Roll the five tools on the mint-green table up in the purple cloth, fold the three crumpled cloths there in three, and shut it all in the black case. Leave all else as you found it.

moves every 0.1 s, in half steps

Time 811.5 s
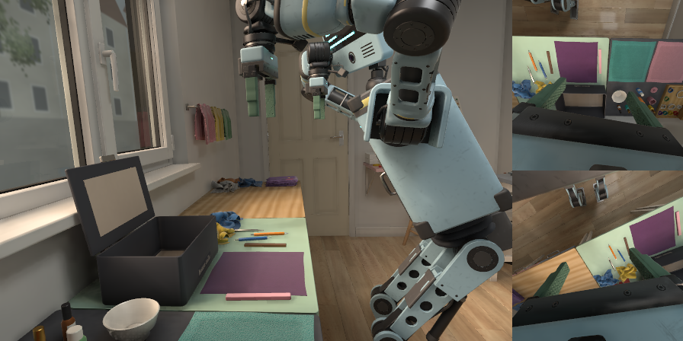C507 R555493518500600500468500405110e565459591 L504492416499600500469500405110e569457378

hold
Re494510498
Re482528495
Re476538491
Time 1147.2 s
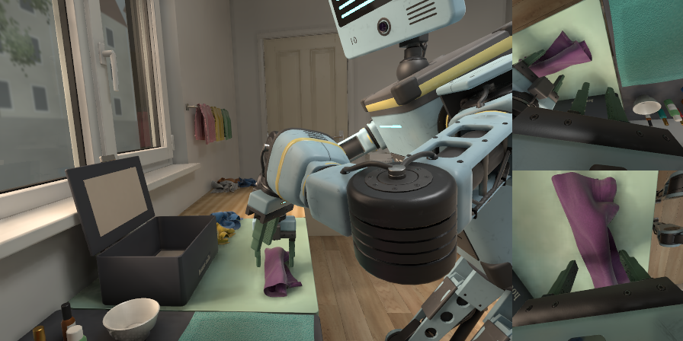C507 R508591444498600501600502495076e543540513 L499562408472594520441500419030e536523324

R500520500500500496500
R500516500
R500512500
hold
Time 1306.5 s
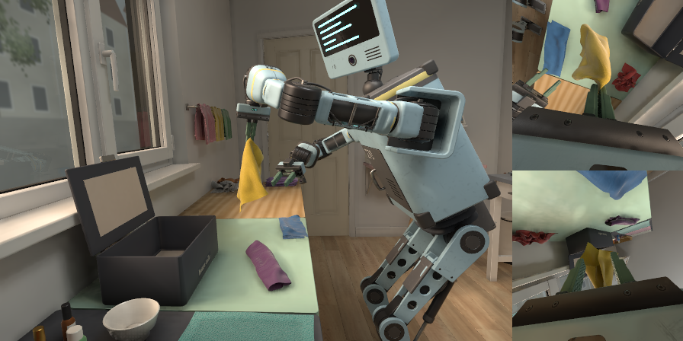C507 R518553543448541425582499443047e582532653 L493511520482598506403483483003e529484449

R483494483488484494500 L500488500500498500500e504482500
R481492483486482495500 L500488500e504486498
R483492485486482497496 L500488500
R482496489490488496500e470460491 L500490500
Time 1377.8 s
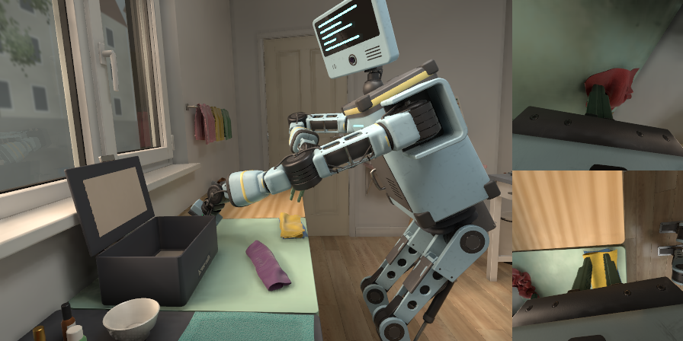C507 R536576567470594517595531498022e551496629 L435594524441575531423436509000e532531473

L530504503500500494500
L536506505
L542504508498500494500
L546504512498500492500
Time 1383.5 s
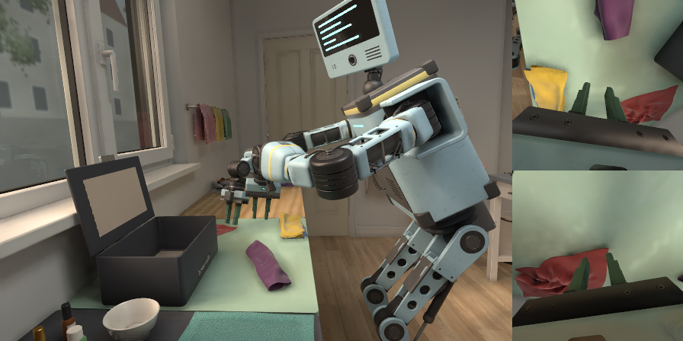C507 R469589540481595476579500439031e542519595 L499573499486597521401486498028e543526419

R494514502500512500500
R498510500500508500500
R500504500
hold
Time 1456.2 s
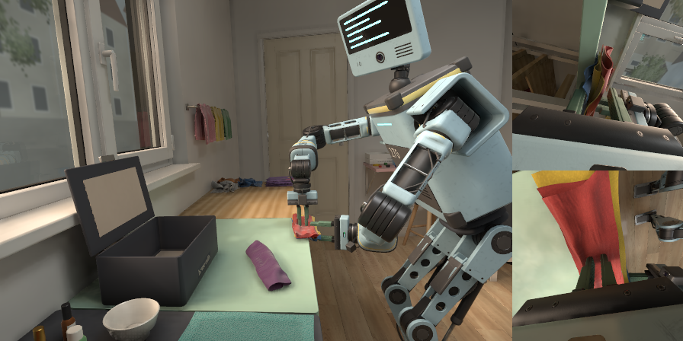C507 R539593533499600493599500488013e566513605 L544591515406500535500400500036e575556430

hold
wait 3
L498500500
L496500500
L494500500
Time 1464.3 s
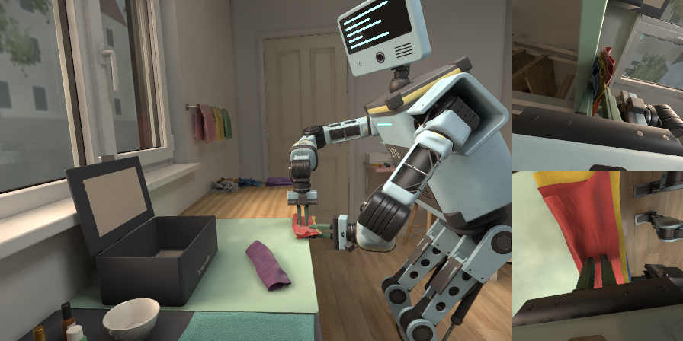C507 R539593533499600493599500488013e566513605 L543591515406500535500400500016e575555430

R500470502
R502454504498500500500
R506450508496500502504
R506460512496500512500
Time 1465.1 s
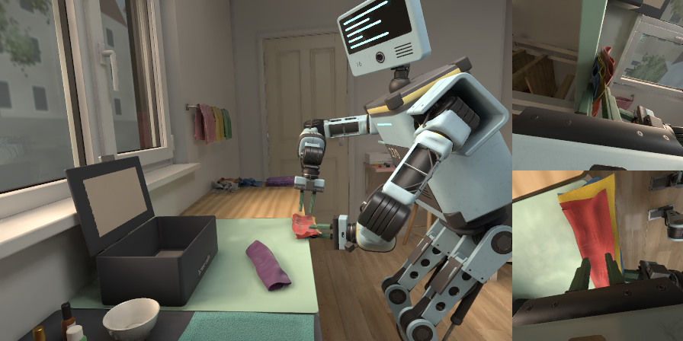C507 R543580537479597490598519489028e568505615 L543591515406500535500400500016e575555430

R529490521497498532506e513492532
R531492521497498532500
R529492519497498532505
R527492517497498532500
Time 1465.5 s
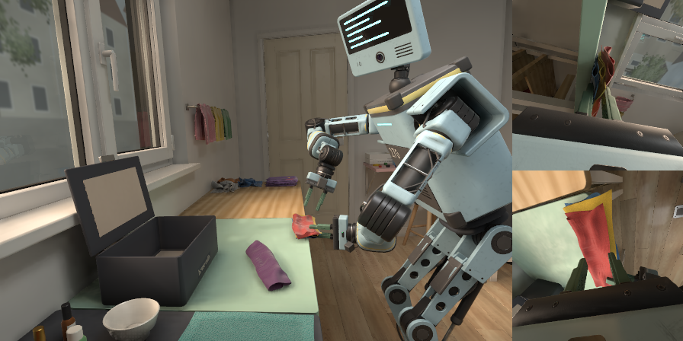C507 R549578541460591488591539490039e571505622 L543591515406500535500400500016e575555430

R525494515497498532506
R519496513499498532500
R514498511501498532506
R512502512503498534500e500530490
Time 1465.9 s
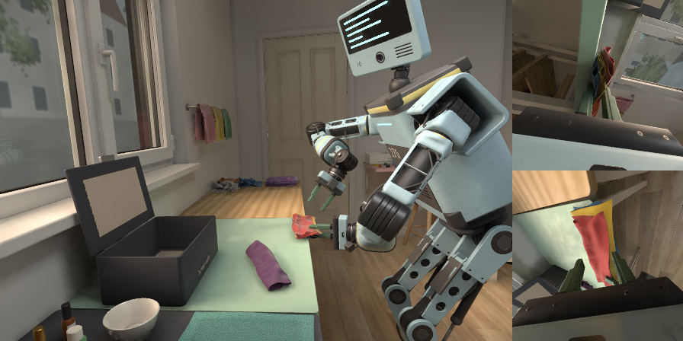C507 R554577545437577486578562491051e573510624 L543591515406500535500400500016e575555430

R514508509503498534506e497536484
R514512509501498534500e499542482
R514516509501500532506e501550482
R512518508503500532500e510560488
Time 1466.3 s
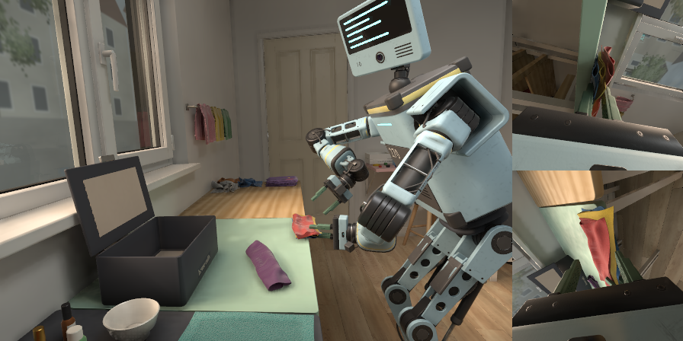C507 R557580547420559487560580493063e573519620 L543591515406500535500400500016e575555430

R510520508503498534507e522572495
R508522506503498534500e528572499
R508524506501498534506e530570499
R506522502501498534500e532564497
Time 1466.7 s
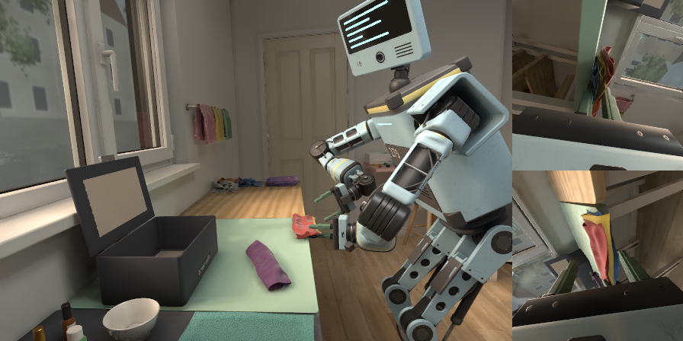C507 R559584549408538487539592496076e578534620 L543591515406500535500400500016e575555430

R502524502503498532504e532560497
R494524502503500532500e532554497
R488526502503500532503e534552497
R484524501503500530500e532544497
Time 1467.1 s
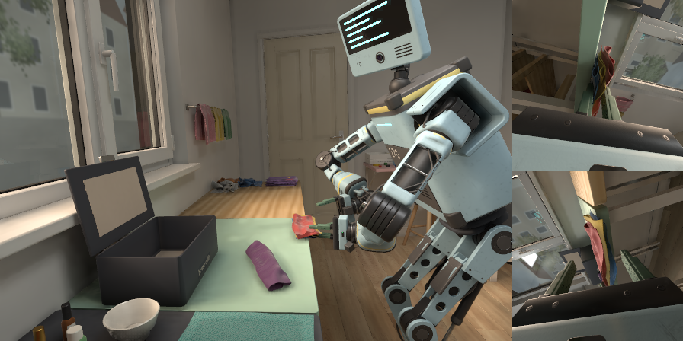C507 R558589549403518487519598498083e585546619 L543591515406500535500400500016e575555430

R482524501503500526500e530536499
R484520501501498518500e524526499
R490514502500498512500e518518501
R496506502e508510502
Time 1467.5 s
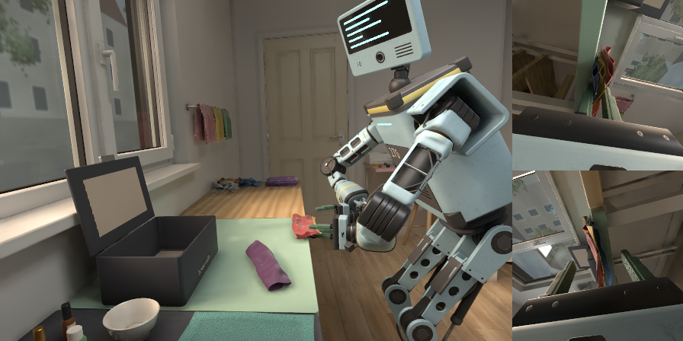C507 R555594549401501487501600500083e590552619 L543591515406500535500400500016e575555430

R498502500e502504500
R498500500500500500500
hold
R500500500
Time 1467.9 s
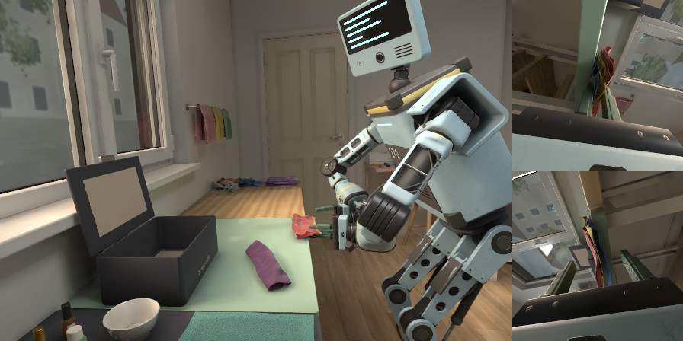C507 R554594549401500487500600500083e591553619 L543591515406500535500400500016e575555430

hold
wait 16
R492500498
R484500499500500500497e508502506
R476500499e514506511
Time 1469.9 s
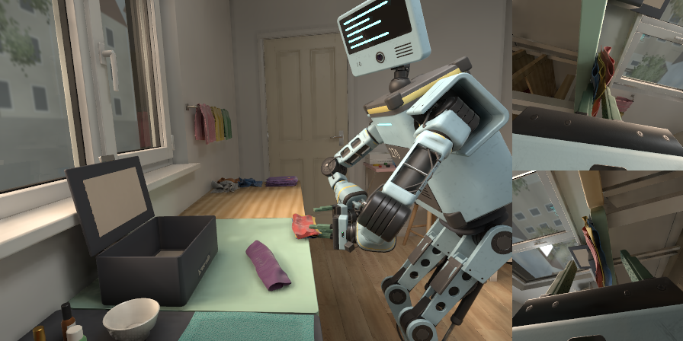C507 R552594549401500487500600500080e591553619 L542591515406500535500400500016e575555430

R474500499500502500497e516508511
R474498497e512508508
R478498497502500500484e508504506
R486498501
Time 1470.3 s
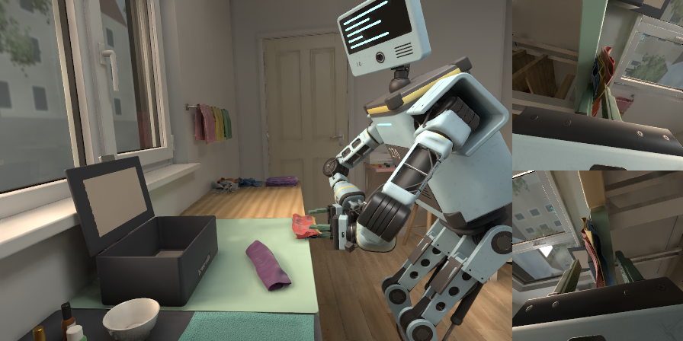C507 R547594549401500488500600500062e594554621 L543591515406500535500400500016e575555430

R492494500500500500480
R494492500
R496490500500500500488
R498490500
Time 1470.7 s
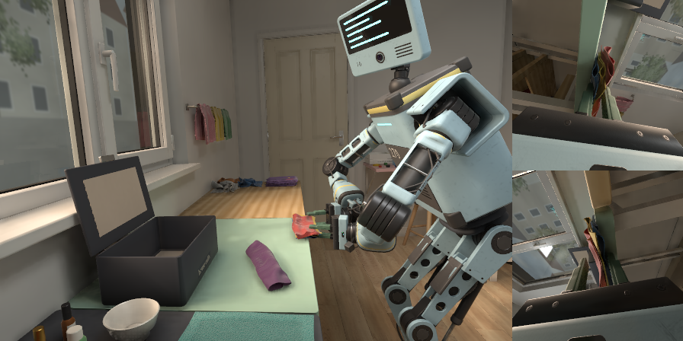C507 R546592549401500488500600500035e593553622 L543591515406500535500400500016e575555430

R500492500
hold
hold
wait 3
R500500500500500500497
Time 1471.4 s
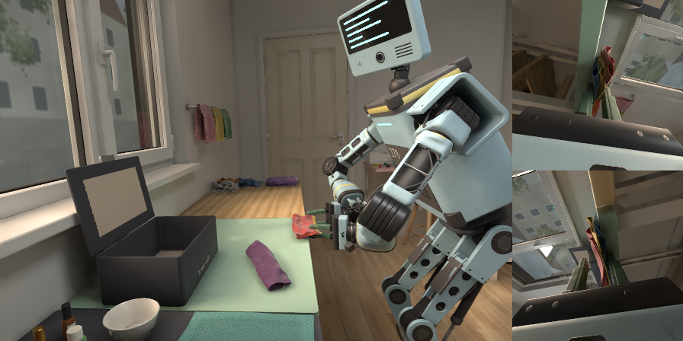C507 R546591549401500488500600500035e593553622 L543591515406500535500400500016e575555430

hold
R500500500500500500497
hold
R500500500500500500497
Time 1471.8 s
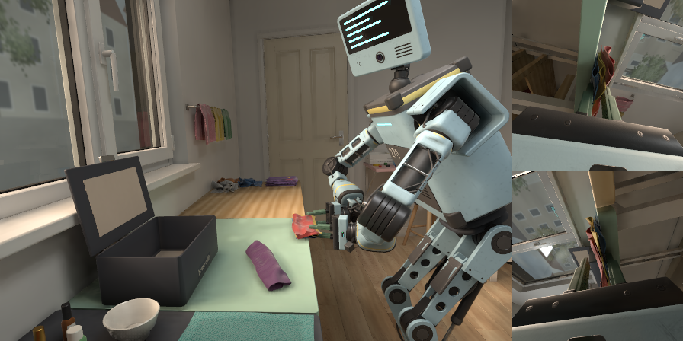C507 R546591549401500488500600500027e593553622 L543591515406500535500400500016e575555430

hold
R500500500500500500497
hold
R500500500500500500497
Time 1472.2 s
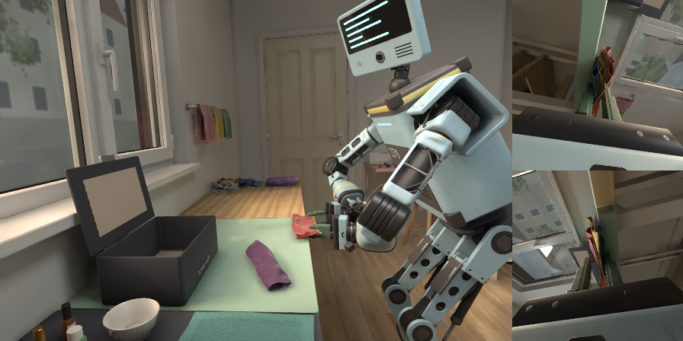C507 R546591549401500488500600500024e593553622 L543591515406500535500400500016e575555430

hold
R500500500500500500497
hold
R500500500500500500497
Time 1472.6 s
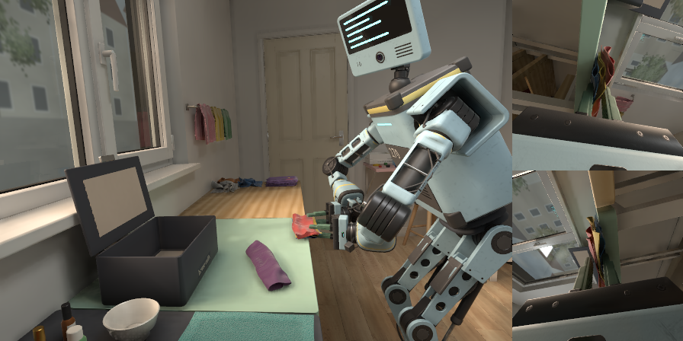C507 R546591549401500488500600500015e593553622 L543591515406500535500400500016e575555430

hold
R500500500500500500497
hold
R500500500500500500497
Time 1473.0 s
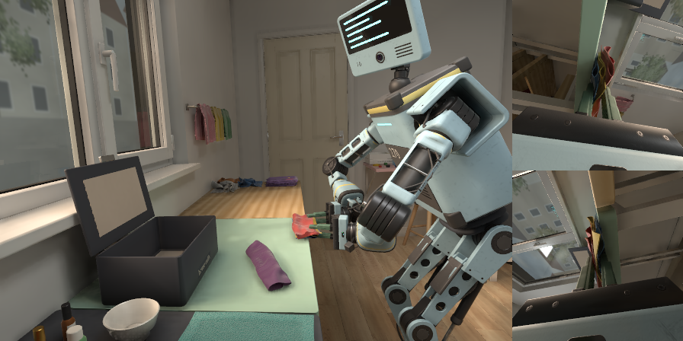C507 R546591549401500488500600500009e593553622 L543591515406500535500400500016e575555430

hold
R500500500500500500497
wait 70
L500500500500500500497
hold
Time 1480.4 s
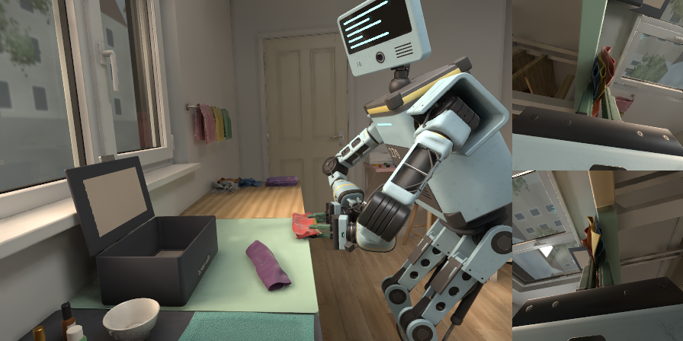C507 R546591549401500488500600500007e593553622 L543591515406500535500400500015e575555430

L500500500500500500497
hold
L500500500500500500497
L500500500500500500497
L500500500500500500497
L500500500500500500497
L500500500500500500497
L500500500500500500497
L500500500500500500497
L500500500500500500497
L500500500500500500497
L500500500500500500497
L500500500500500500497
L500500500500500500497
L500500500500500500497
hold
L500500500500500500497
hold
L500500500500500500497
hold
L500500500500500500497
hold
hold
hold
hold
hold
L500500500500500500497
L500500500500500500497
L500500500500500500497
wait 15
L500500500500500500497
hold
L500500500500500500497
hold
hold
hold
R500492500 L500492500
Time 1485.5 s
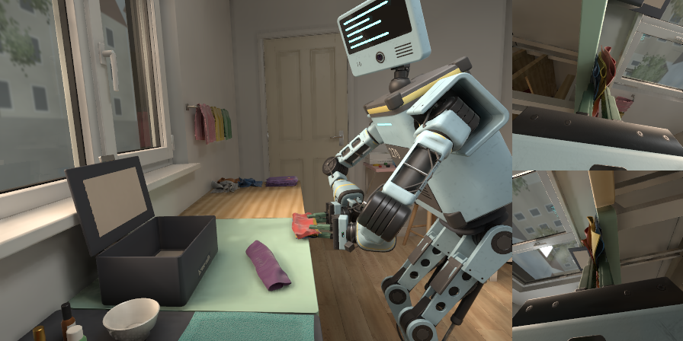C507 R546591549401500488500600500007e593553622 L543591515406500535500400500015e575555430

R498484500 L498484500
R496474500 L496474500
R494468500 L496468502
R492464502 L494464500
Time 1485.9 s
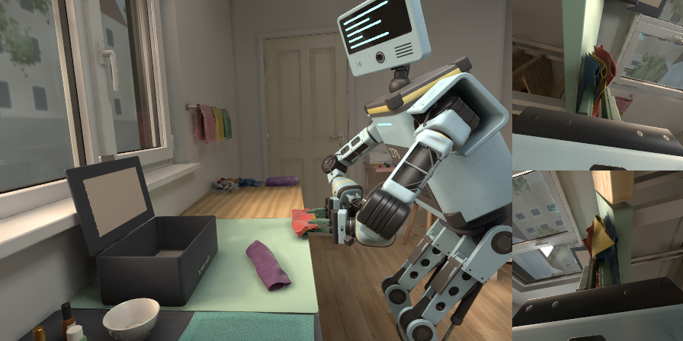C507 R545585549401500488500600500007e593551624 L542586515406500535500400500015e574554429

R492464502500500498500e488478510 L492462500500500498500
R490464500e486476509 L490464502
R486464501500500496500 L488464502500500496500
R484464503500500496500 L486464503500500496500e484478493
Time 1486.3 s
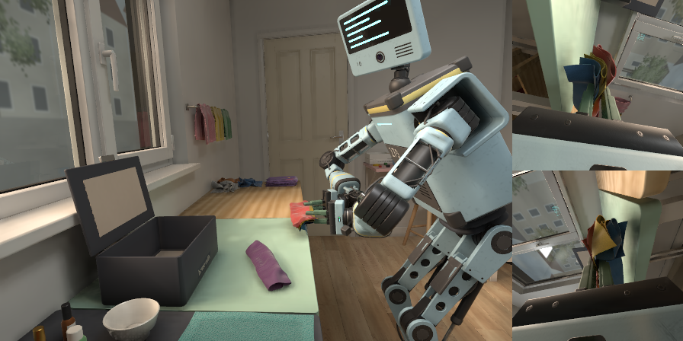C507 R542577549401503488503600500007e590546626 L539578516406503535497400500015e572550427

R484466503498500496500 L486464503500500496500e484476495
R484466501498500496500 L484466503500500496500e486478493
R482464501500500494500 L482466501500500496497e488478492
R482468503 L482466501500500496497
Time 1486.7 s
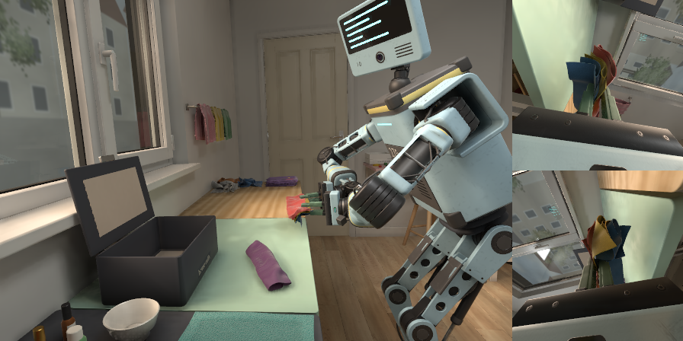C507 R539570550401506488506600500007e588541629 L536570516407506535494400501015e569545425

R482466503500500496500 L480466503500500496497
R482468503500500496500 L480468503500500494497
R480468503500500494500 L480468503500500496497
R478470503500500494500e488472506 L480468503500500496497
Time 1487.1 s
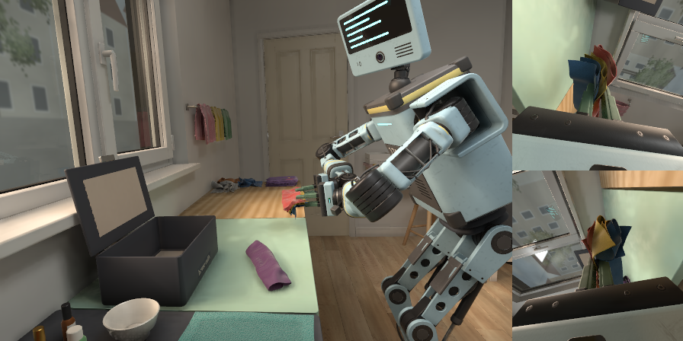C507 R535563550401510487510599499007e587537631 L532563517407509535491400501015e566541424

R478470503e488472504 L480470503500500496497
R478470503500500496500 L478470501500500494497
R478470503500500494500 L478470501498500494497
R478470501498500494500 L478470503498500496497e486472499
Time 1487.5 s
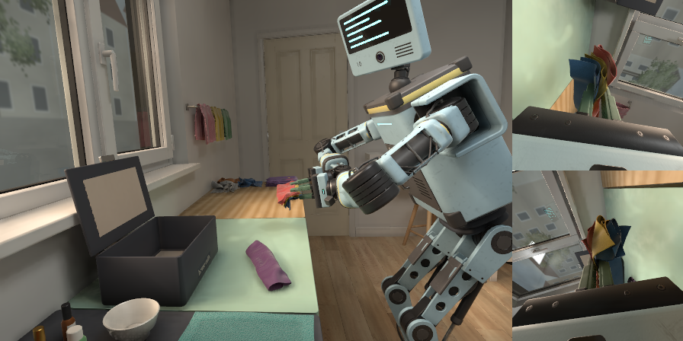C507 R530557551402513487513599499007e585531632 L527557517407513535486401502015e564536423

R476472503500500496500 L476472503500500496497e486472499
R474472503500500496500 L474472503500500496497
R472472503500500494500 L474472503500500494497
R472472503500500494500 L474472503500500494497
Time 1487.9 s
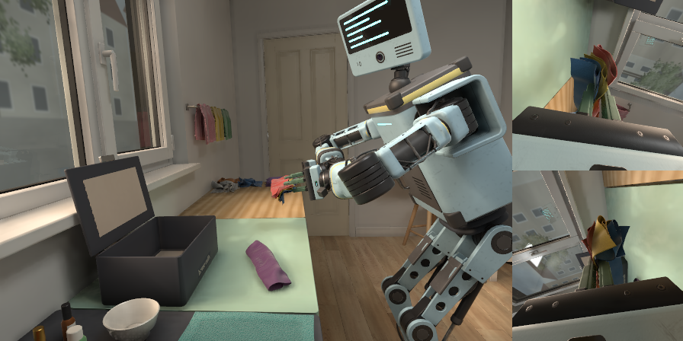C507 R524551551402517487517599499007e583526633 L521551518408517535483402502015e562530423

R474474503500500494500 L474472503500500496497
R476476503 L474474503500500496497
R478478503500500496500 L478480503500500496497
R484486503 L484486503500500498497
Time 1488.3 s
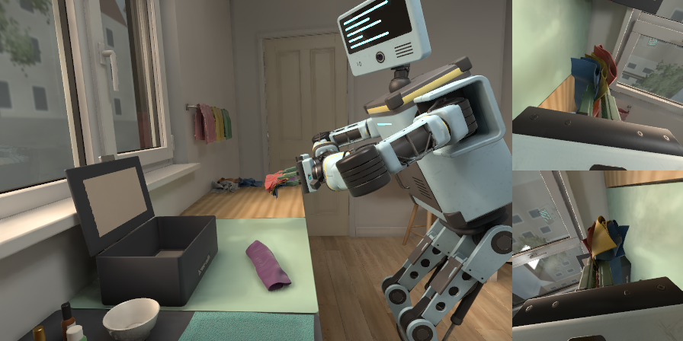C507 R519546552403520487520598498007e582521634 L516546518408520535480402502015e560526423

R490490500e494486500 L490490500500500498497
R494496500 L496496500500500498497
L498498500500500500497
L500498500500500502497
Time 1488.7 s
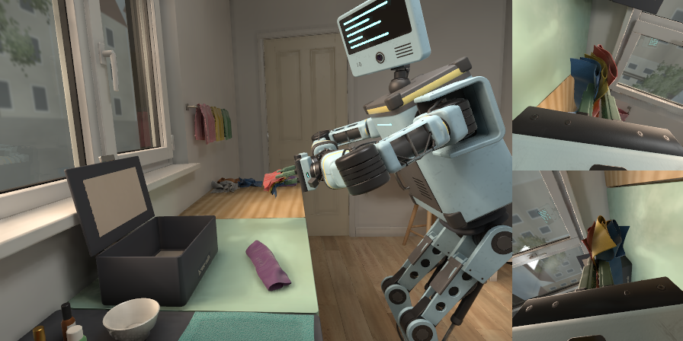C507 R518545552403520487520598498007e582520634 L515545518408520535479402502014e559525423

L500500500500500500497
L500500500500500500497
L500500500500500500497
L500500500500500500497e498492500
L500500500500500500497
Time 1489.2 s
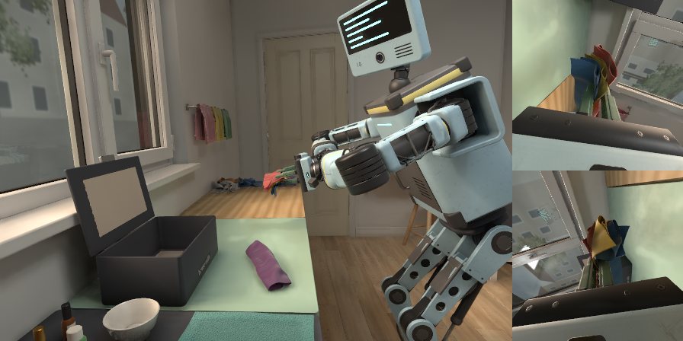C507 R518545552403520487520598498007e582520634 L515545518409520535479402503014e559525423

hold
L502502500500500500497
hold
hold
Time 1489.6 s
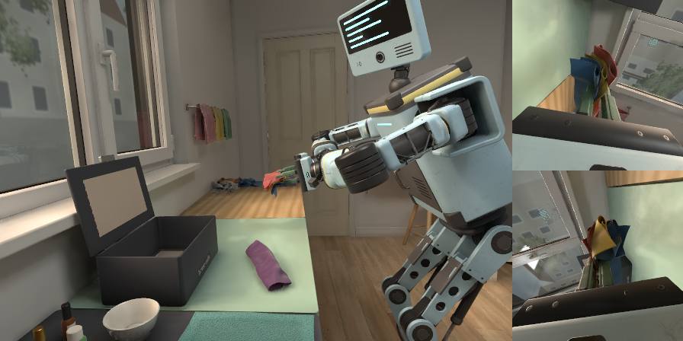C507 R518545552403520487520598498007e582519634 L515545518408520535479402502014e559524423

hold
hold
hold
hold
hold
L500500500500500500497
L500500500500500500497
L500500500500500500497
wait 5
B501501500
B501503500
B502504500
B502504500
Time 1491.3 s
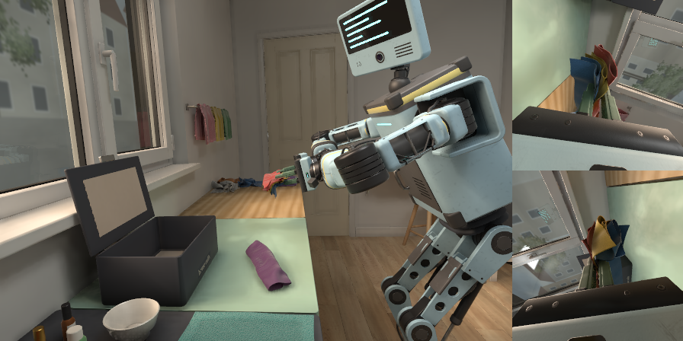C507 R518545551403520487520598498007e581519633 L515545518408520535479402503014e559524422

B503504500
B503505500
B504506500
B504507500
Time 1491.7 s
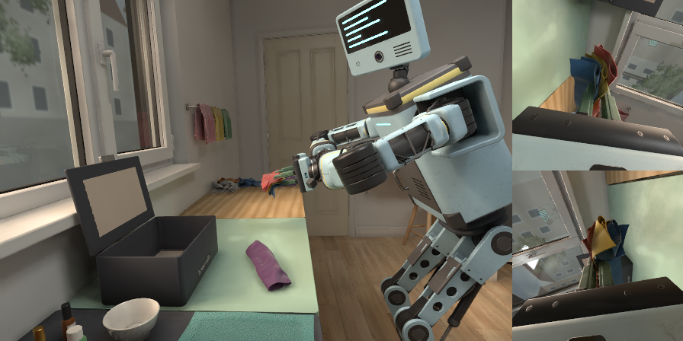C507 R516545549403520487520598498007e580519631 L513545516408520535479402503014e557524420

B504507500
B504508500
B505508500
B505508500
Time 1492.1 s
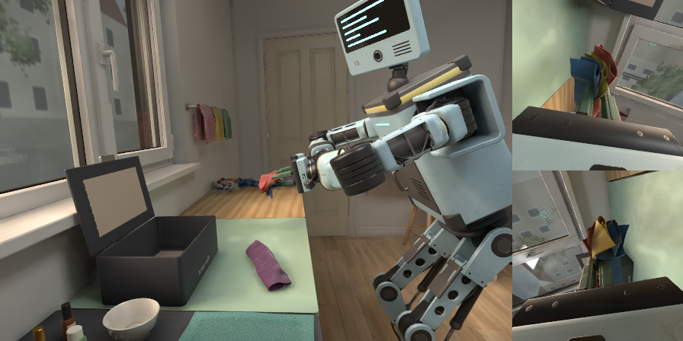C507 R514545546403520487520598498007e577519628 L511545513408520535479402503014e555524417

B505509500
B505509500
B505509500
B505509500
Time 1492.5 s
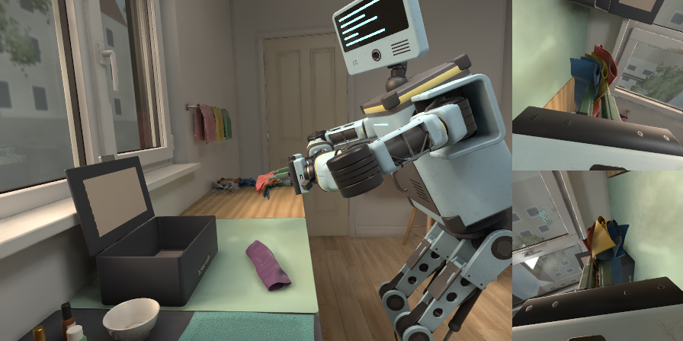C507 R511545543403520487520598498007e575519625 L509545509408520535479402503014e552524413

B506510500
B506510500
B505509500
B505509500
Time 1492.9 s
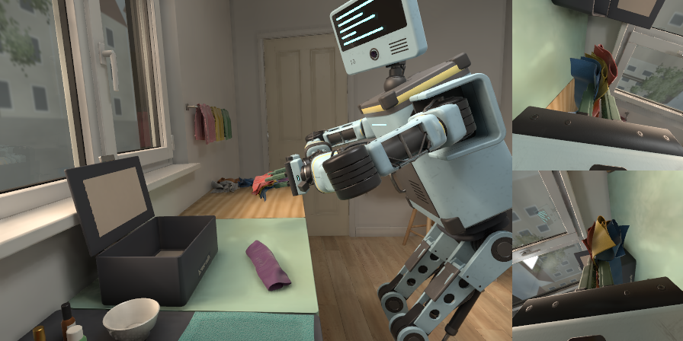C507 R509545539403520487520598498007e572519621 L506545506408520535479402502014e549524409

B505509500
B505508500
B505508500
B504508500
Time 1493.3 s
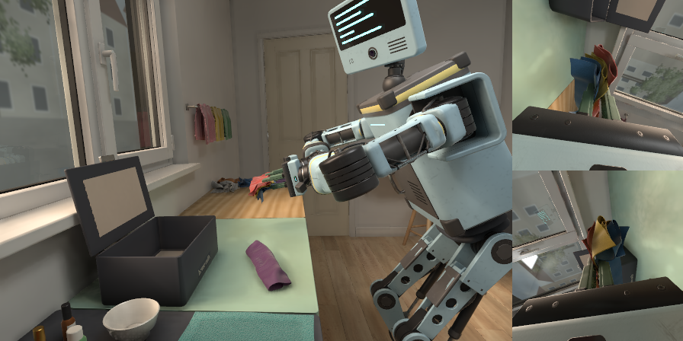C507 R506545535403520487520598498007e569519618 L503545502408520535479402503014e547524406

B504507500
B504506500
B503505500
B502505500
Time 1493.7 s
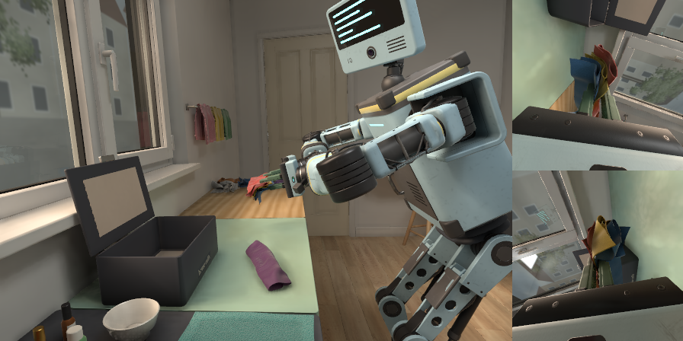C507 R504545533403520487520598498007e568519615 L501545499408520535479402503014e545524404

B502504500
B502503500
B502503500
hold
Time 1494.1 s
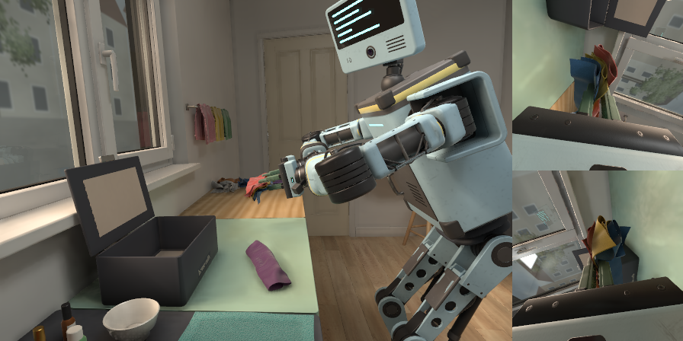C507 R503545532403520487520598498007e566519614 L500545498408520535479402503014e544524402

hold
hold
B501501500
B501502500
